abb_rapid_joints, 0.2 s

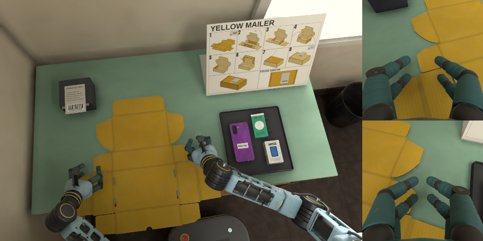R joints 21 9 -58 101 -9 -76 138, 484 35 56, 66 14 -74, 23 -97 2, 12, tips 19 -14 131, 19 14 131, -19 16 132, -19 -16 132. L joints -5 5 42 109 43 -83 36, 443 423 63, 66 -21 -72, -31 -95 0, 40, tips 19 28 131, 19 -28 131, -19 -30 131, -19 36 131. Torso joints 734. Base. Camera 236 149 1104, 31 -7 -95, -17 -99 1
T_ROB_R: MoveAbsJ [21.1,9.2,-58.2,101.1,-9.1,-75.5,138.2], vmax, fine, tool0;
T_ROB_R: g_MoveTo 12.1;
T_ROB_R: Set_thumb [18.6,-14.2,131.1];
T_ROB_R: Set_index [18.6,14.1,131.0];
T_ROB_R: Set_middle [-18.6,16.0,131.6];
T_ROB_R: Set_ring [-18.6,-16.3,132.0];
T_ROB_L: MoveAbsJ [-4.5,4.8,42.0,109.5,43.1,-83.3,36.5], vmax, fine, tool0;
T_ROB_L: g_MoveTo 39.6;
T_ROB_L: Set_thumb [18.6,27.8,130.9];
T_ROB_L: Set_index [18.6,-28.0,131.1];
T_ROB_L: Set_middle [-18.6,-29.7,131.0];
T_ROB_L: Set_ring [-18.6,35.9,131.0];
Set_torso [733.8];
Set_base [0.0,0.0,0.0];

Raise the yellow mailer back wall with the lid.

T_ROB_R: MoveAbsJ [25.8,13.1,-54.8,97.3,5.2,-63.7,126.8], vmax, fine, tool0;
T_ROB_R: Set_thumb [18.6,-13.6,131.4];
T_ROB_R: Set_index [18.6,13.8,131.6];
T_ROB_R: Set_middle [-18.6,13.8,131.1];
T_ROB_R: Set_ring [-18.6,-14.1,131.2];
T_ROB_L: MoveAbsJ [-11.2,1.8,42.0,116.2,52.1,-87.7,28.6], vmax, fine, tool0;
T_ROB_L: g_MoveTo 39.8;
T_ROB_L: Set_index [18.6,-27.7,131.2];
T_ROB_L: Set_middle [-18.6,-28.6,131.2];
T_ROB_L: Set_ring [-18.6,29.5,130.9];
Set_base [-0.1,0.0,0.0];
